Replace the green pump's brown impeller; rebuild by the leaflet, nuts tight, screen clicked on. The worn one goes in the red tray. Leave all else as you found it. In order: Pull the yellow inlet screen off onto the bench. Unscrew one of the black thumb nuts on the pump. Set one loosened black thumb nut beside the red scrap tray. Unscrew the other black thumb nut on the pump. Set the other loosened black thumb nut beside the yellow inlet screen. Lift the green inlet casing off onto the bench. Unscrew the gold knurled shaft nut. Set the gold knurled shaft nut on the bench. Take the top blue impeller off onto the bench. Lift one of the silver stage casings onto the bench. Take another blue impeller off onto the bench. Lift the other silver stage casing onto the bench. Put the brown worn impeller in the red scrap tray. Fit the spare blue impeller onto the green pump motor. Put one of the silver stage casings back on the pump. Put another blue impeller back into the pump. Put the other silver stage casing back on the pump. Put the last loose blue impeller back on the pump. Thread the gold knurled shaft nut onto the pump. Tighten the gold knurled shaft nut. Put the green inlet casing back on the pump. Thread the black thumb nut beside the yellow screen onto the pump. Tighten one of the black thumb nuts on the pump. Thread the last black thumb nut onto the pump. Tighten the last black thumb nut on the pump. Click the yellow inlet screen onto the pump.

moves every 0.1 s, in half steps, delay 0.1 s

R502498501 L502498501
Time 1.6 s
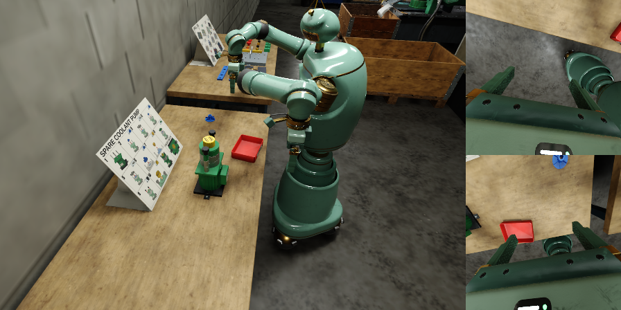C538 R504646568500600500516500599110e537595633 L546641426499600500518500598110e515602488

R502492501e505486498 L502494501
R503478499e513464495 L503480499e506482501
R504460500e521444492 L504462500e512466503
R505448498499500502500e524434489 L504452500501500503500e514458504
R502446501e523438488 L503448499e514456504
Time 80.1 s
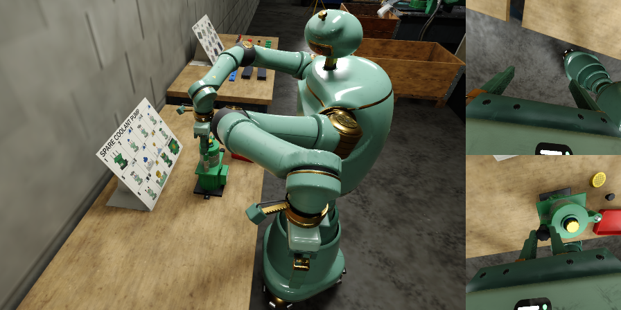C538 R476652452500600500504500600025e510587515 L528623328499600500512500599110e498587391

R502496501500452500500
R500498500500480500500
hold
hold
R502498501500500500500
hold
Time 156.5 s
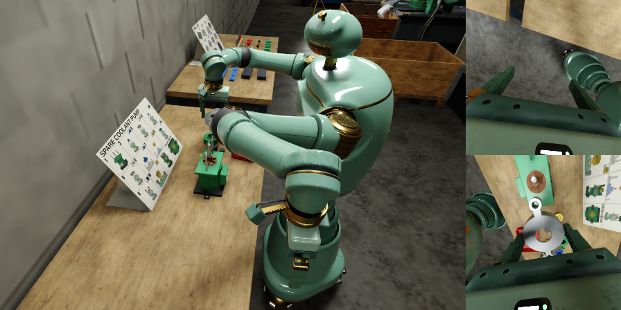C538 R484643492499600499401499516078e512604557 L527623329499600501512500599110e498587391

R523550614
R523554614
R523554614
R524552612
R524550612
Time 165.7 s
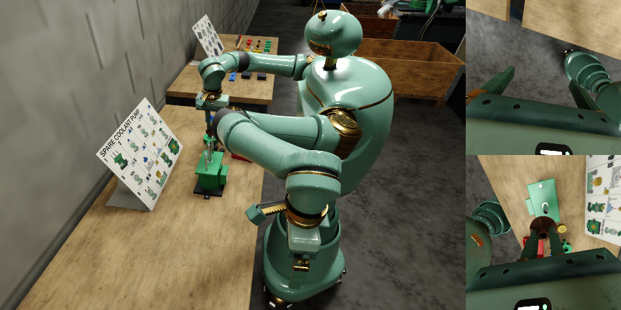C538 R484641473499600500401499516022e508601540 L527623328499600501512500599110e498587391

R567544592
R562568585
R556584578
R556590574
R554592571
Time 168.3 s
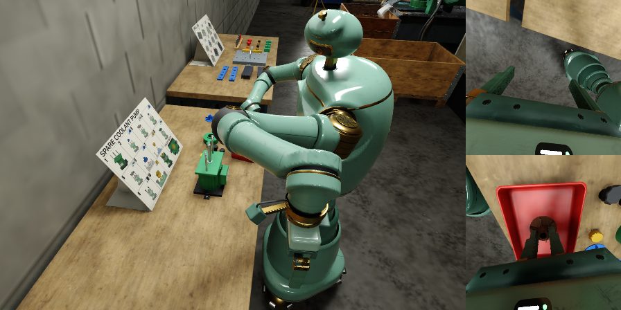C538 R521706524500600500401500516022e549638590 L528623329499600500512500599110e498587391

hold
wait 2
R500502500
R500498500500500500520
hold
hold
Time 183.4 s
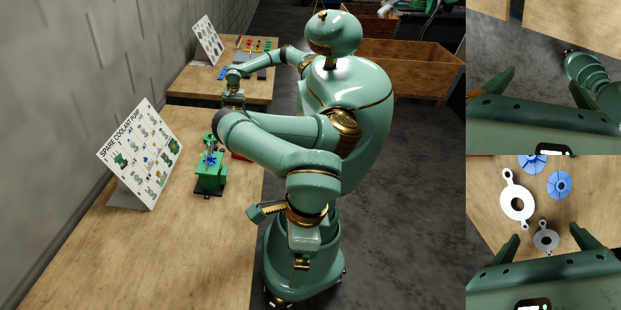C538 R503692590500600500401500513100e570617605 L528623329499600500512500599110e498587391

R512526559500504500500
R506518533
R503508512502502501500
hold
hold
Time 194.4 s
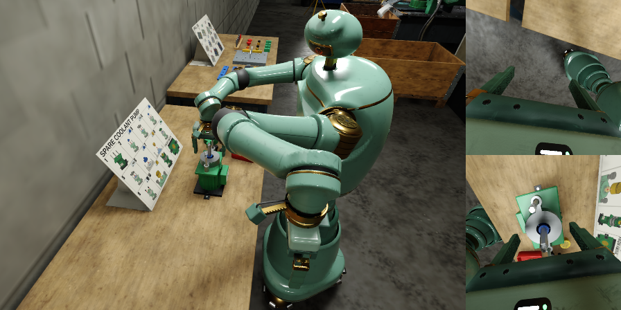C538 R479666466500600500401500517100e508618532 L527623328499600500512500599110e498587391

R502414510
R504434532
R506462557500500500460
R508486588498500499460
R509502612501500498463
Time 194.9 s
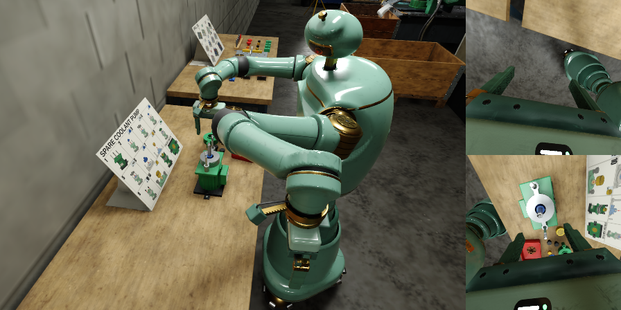C538 R479650475499600500401499516064e507607539 L528623328499600501512500599110e498587391

R509522621
R510538619e540532604
R512554616
R510562613
R509564612
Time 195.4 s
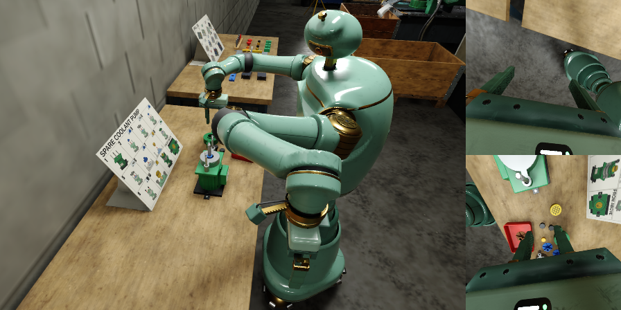C538 R482659506500600500401500516042e517613566 L527623328499600501512500599110e498587391

R509564611
R511564611
R511564611500500500500
R509564611
R509564611
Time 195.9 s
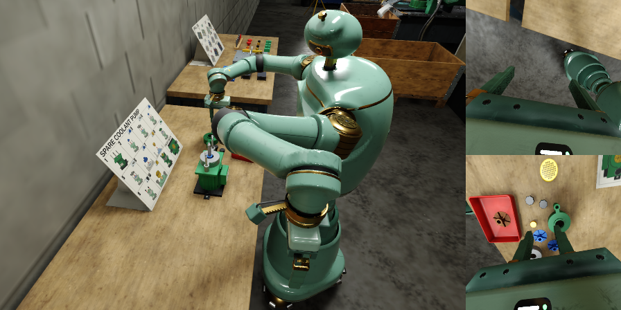C538 R484677537500600499401500516042e534621586 L528623329499600501512500599110e498587391

R510564609
R509562606
R508556599
R508546584
R506534557
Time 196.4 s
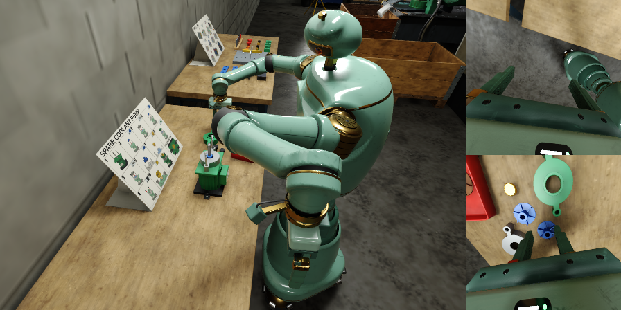C538 R487694565500600499401501516042e550625596 L528623329499600500512500599110e498587391

R502522531
R501510513
hold
R500498500
hold
hold
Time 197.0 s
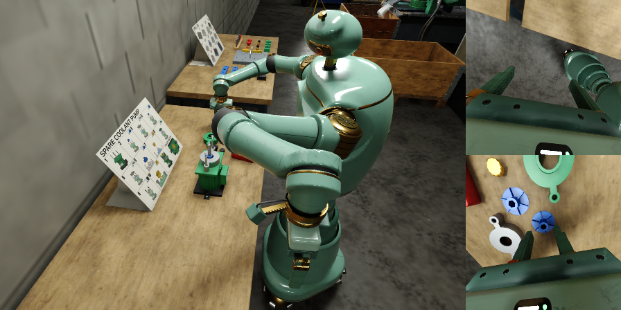C538 R487698571500600500401500516042e553626597 L528623329499600500512500599110e498587391

hold
hold
hold
R501498498
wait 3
R501508498
R501518498
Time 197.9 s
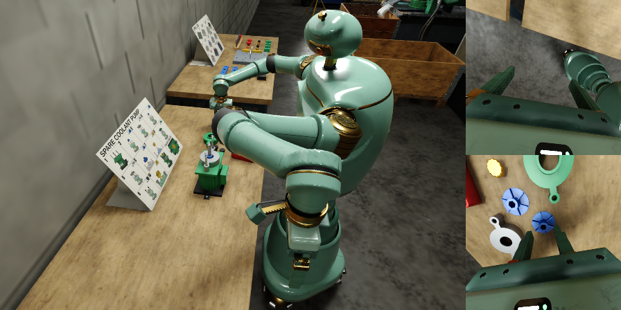C538 R487698571500600500401500516042e553626597 L528623329499600500512500599110e498587391

R500530500
R499536502
R502532501
R500522500
R500510500
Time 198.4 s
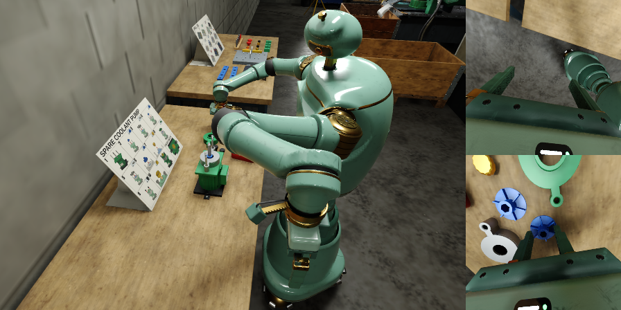C538 R487706571500600500401500516042e552629596 L527623329499600500512500599110e498587391

hold
hold
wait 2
R502500501500500500460
R502500501500500500460
R500498500500500500464
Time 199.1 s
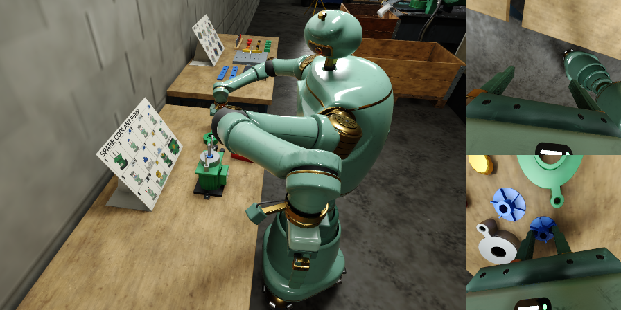C538 R487707571500600500401500516023e552630595 L528623329499600500512500599110e498587391

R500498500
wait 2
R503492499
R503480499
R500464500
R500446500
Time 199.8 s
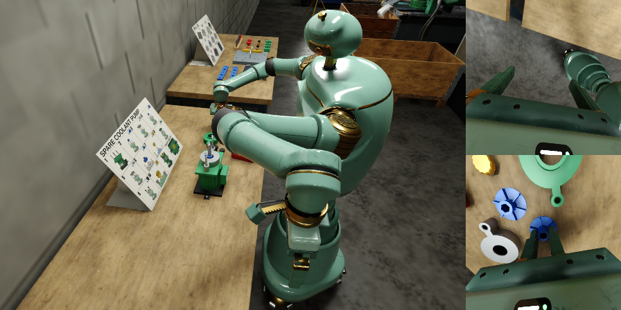C538 R487705571500600500401500516022e552629596 L527623329499600500512500599110e498587391

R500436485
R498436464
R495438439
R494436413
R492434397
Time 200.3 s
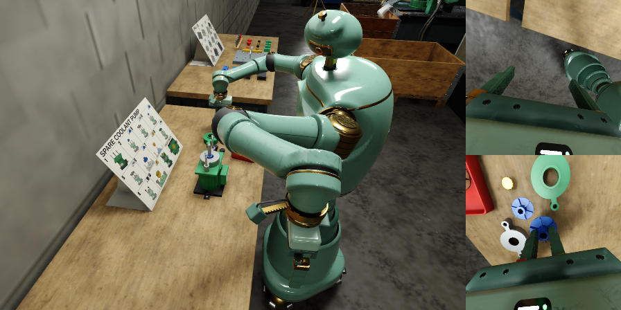C538 R486689564500600500401500516023e550623597 L528623329499600500512500599110e498587391

R492434392e441480466
R493434393
R493434393
R492436392
R492434392
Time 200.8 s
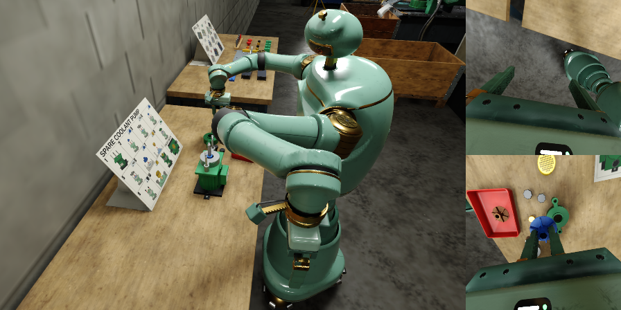C538 R484673538500600500401500516022e535618587 L528623329499600500512500599110e498587391

R492434392
R493434393
R492438390
R492448386
R492464381
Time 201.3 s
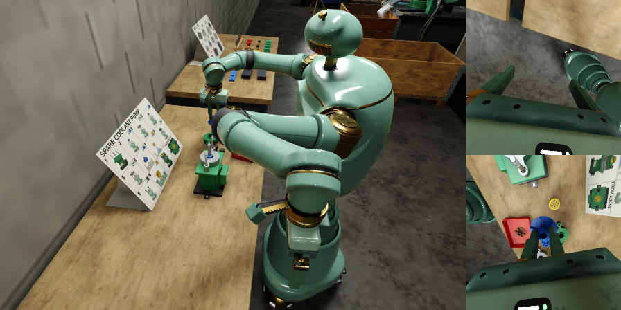C538 R482653505500600500401500516022e517610567 L528623329499600500512500599110e498587391

R491480379
R490492381499500502500
R492498392
R493500414
R496500444
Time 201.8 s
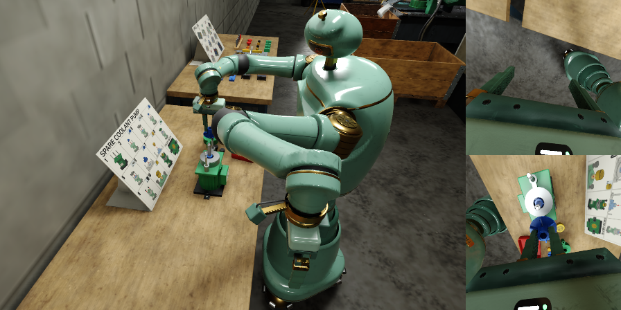C538 R479648473501600501401501516022e507605539 L527623328499600500512500599110e498587391

R497500471
hold
hold
hold
hold
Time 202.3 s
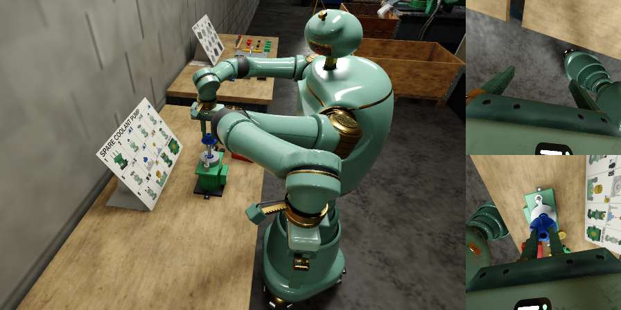C538 R478648465500600500401500516022e507605531 L527623329499600500512500599110e498587391

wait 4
R501500503
hold
hold
hold
R501510498
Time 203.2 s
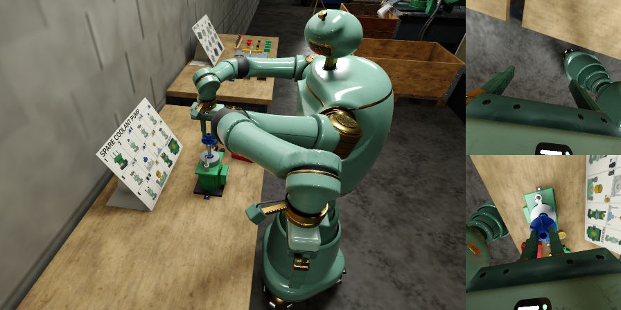C538 R478648466500600500401500516022e507605531 L528623328499600500512500599110e498587391

R503520499
R502522501
R500520500
R500516500500502500500
R502512501
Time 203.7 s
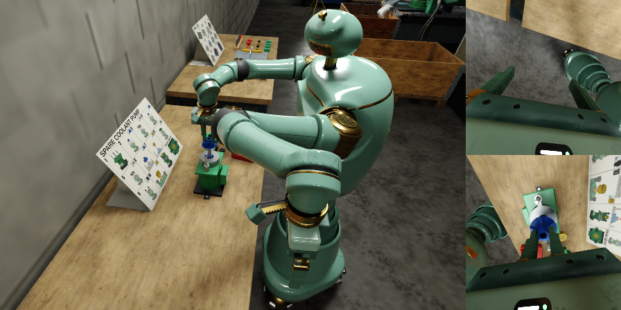C538 R478653465500600500401500516022e507608531 L528623329499600500512500599110e498587391

R502506501
hold
hold
R500510500
R500522500
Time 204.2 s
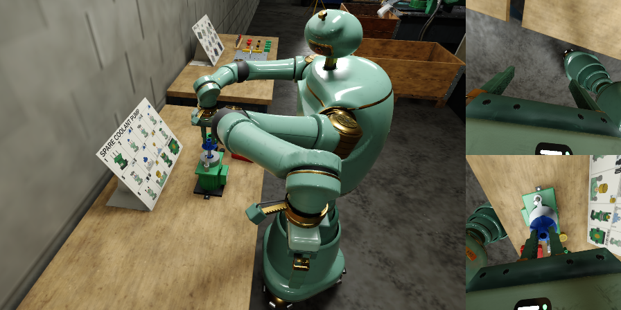C538 R478655465500600500401500517022e507610531 L527623328499600500512500599110e498587391

R502532501
R502538501
R502538501
R500534500
R500524500
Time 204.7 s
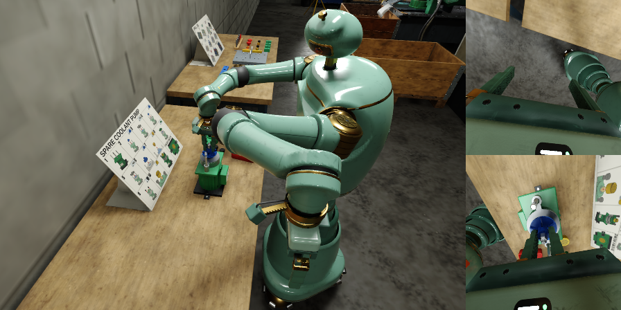C538 R478664466500600500401500517022e507615532 L527623328499600500512500599110e498587391

R502514501
R502506501
hold
hold
R502502501
R502500501500500500520
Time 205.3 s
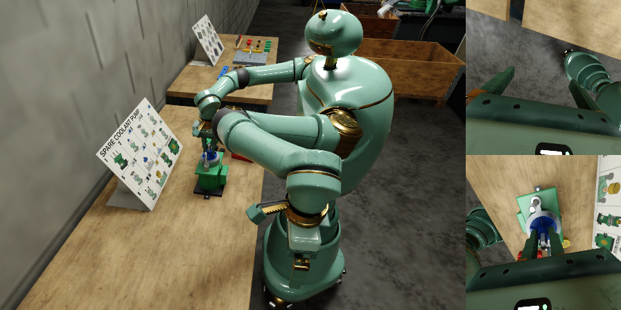C538 R478667465500600500401500517022e508617532 L528623328499600500512500599110e498587391

hold
hold
hold
R501498498
hold
hold
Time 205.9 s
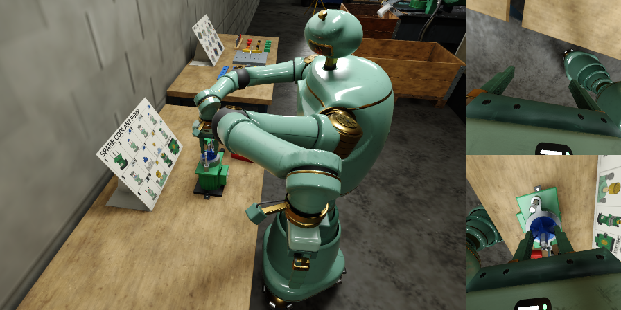C538 R478667465500600500401500517042e508617532 L528623328499600500512500599110e498587391

hold
R502486501
R502470501
R502450501
R501434503
R504428510
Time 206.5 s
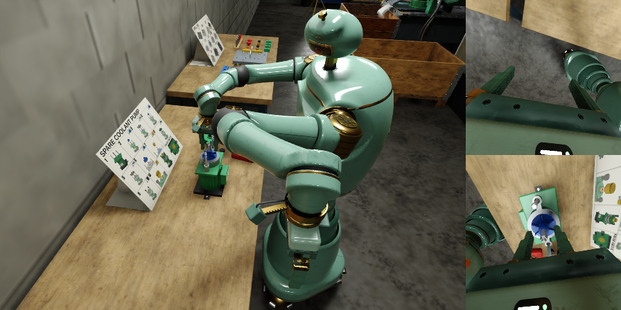C538 R479661465500600500401500517042e507613532 L527623328499600500512500599110e498587391

R508432521
R516454548
R524480577501500498540e509500576
R532502603501500498540
R536518615500500500540
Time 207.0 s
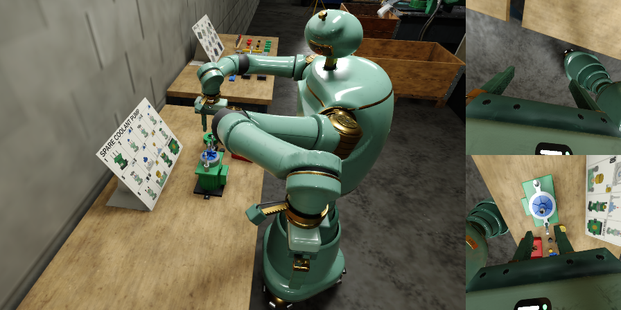C538 R482647476500600500401500517053e508606542 L528623328499600501512500599110e498587391

R538534616500500500519
R539550612
R536560609
R534566608
R534566608
